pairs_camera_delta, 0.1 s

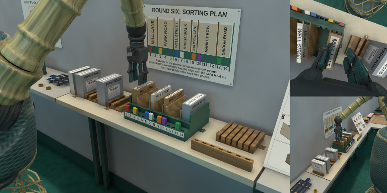R -33 -81 1235, 1 91 41, -77 -25 58, 42. Base. Camera 585, -3 -92 -40

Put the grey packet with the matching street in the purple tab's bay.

position x=-37 y=-10 z=+25 rotation rx=-0.1 ry=-0.1 rz=+0.0 grip=+22 | base forward=+0 left=+0 turn_left=+0.0
